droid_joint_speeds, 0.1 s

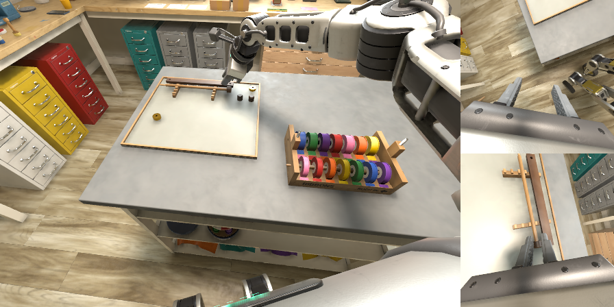R joints 91 21 -111 49 -74 42 131, 696 -147 74, 48 26 -83, 86 -33 40, 17. L joints 137 93 -112 132 -80 91 -15, 335 328 217, 31 -15 -94, -79 -59 -17, 61. Torso joints 421. Base. Head -14 52. Camera 113 -18 427, 60 -15 -79, -24 -97 0

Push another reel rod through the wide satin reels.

[0.00, -0.01, 0.00, -0.01, 0.00, 0.00, 0.00, 0.85, 0.00, 0.01, 0.00, -0.01, 0.00, 0.00, -0.01, 0.45, 0.000, 0.000, 0.000, 0.00, 0.00, 0.00]
